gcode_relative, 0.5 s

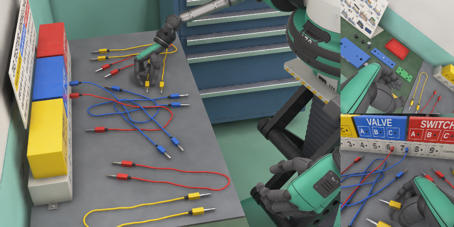R 357 -489 16, 20 53 -83, 92 -40 -3, 14, tips 15 27 124, 15 67 126, 6 44 74, -10 40 66, -21 39 59. L 422 304 318, 14 -81 -57, -81 -42 40, 25, tips 15 -26 124, 21 -67 126, 4 -67 125, -12 -68 122, -27 -69 109. Base. Camera 804 769 939, -30 -72 -62, -91 41 -3

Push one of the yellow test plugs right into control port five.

T1 G91 G1 X0.0 Y0.0 Z0.0 A0.0 B0.0 C0.0 S1.9
T1 M100 (thumb) -0.6 5.0 0.0
T1 M100 (index) 1.2 -9.4 0.6
T2 G91 G1 X0.0 Y0.0 Z0.0 A0.0 B0.0 C0.0 S25.6
